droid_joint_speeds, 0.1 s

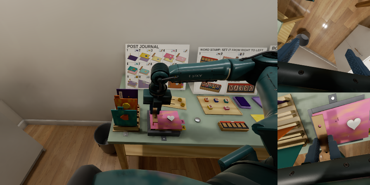R joints 87 56 -98 117 -98 81 85, 402 -230 110, 1 -1 -100, -41 -91 1, 21. L joints 0 125 27 112 -48 98 -147, 321 330 414, 0 0 -100, 0 100 0, 110. Torso joints 406. Base. Head -22 42. Camera 107 -31 541, 69 -28 -67, -37 -93 0

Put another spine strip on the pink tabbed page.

[0.00, 0.00, 0.00, 0.00, 0.00, 0.00, 0.00, 1.00, 0.00, 0.00, 0.00, 0.00, 0.00, 0.00, 0.00, 0.00, 0.000, 0.000, 0.000, 0.00, 0.00, 0.00]
